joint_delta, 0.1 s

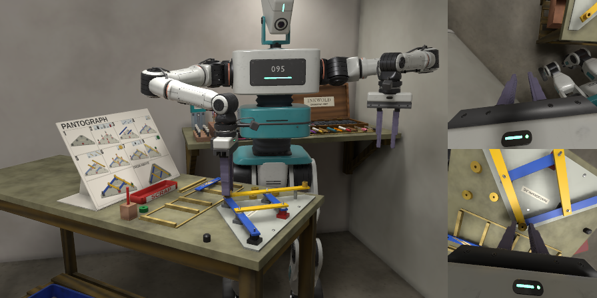R joints 86 40 -98 97 -94 79 -21, 476 -188 61, 0 1 -100, 98 -22 0, 34. L joints 117 76 -114 125 -83 89 29, 351 328 168, 0 0 -100, -32 -95 0, 31. Torso joints 320. Base. Camera 1601 -176 435, -98 -2 -22, -1 100 -2

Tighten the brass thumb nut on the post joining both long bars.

R500500500500500500505466 B500500500
